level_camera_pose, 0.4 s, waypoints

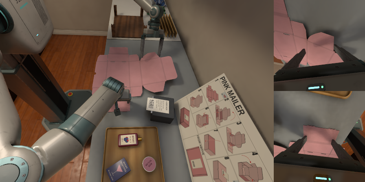R -70 643 381, -2 94 34, -100 0 -7, 111. L 134 594 738, -2 91 -40, 92 18 36, 128. Base. Camera 660, 5 81 58, 100 -6 0
R483661345498594534400500493111 L534649435498591460592518536128 B500500500

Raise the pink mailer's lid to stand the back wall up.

R482664346498594534400500495111 L523628436492576435593530523128
